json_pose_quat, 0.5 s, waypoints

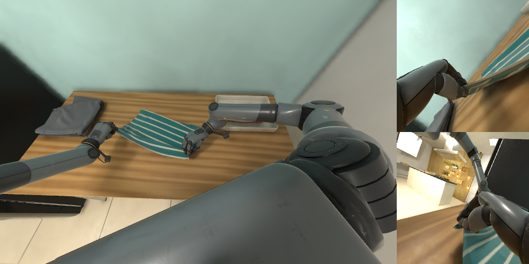R 360 -80 894, -35 50 -80, 6 86 51, 0, tips 15 44 122, 24 49 124, 6 50 125, -13 47 121. L 640 245 898, 61 -14 -78, -62 53 -58, 0, tips 17 -39 124, 24 -53 126, 6 -53 127, -13 -48 121. Base. Head -22 58. Camera 114 -26 1489, 49 -20 -85, -38 -93 0
{"right": {"position": [0.360, -0.080, 0.894], "rotation": [0.177, 0.019, -0.947, -0.266], "gripper": 0.000, "thumb": [0.015, 0.044, 0.122], "index": [0.024, 0.049, 0.124], "middle": [0.006, 0.050, 0.125], "ring": [-0.013, 0.047, 0.121]}, "left": {"position": [0.640, 0.245, 0.898], "rotation": [0.250, -0.437, 0.837, -0.214], "gripper": 0.000, "thumb": [0.017, -0.039, 0.124], "index": [0.024, -0.053, 0.126], "middle": [0.006, -0.053, 0.127], "ring": [-0.013, -0.048, 0.121]}, "base": [0.000, 0.000, 0.000], "head": [-0.385, 1.011]}

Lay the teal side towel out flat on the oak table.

{"right": {"position": [0.340, -0.063, 0.874], "rotation": [0.211, 0.064, -0.937, -0.270], "thumb": [0.023, 0.078, 0.101], "index": [0.022, 0.028, 0.113], "middle": [0.006, 0.035, 0.117], "ring": [-0.012, 0.048, 0.121]}, "left": {"position": [0.617, 0.264, 0.874], "rotation": [0.264, -0.440, 0.834, -0.204], "thumb": [0.024, -0.080, 0.101], "index": [0.022, -0.026, 0.112], "middle": [0.006, -0.035, 0.117], "ring": [-0.012, -0.048, 0.121]}, "base": [0.000, 0.000, 0.001], "head": [-0.383, 1.011]}
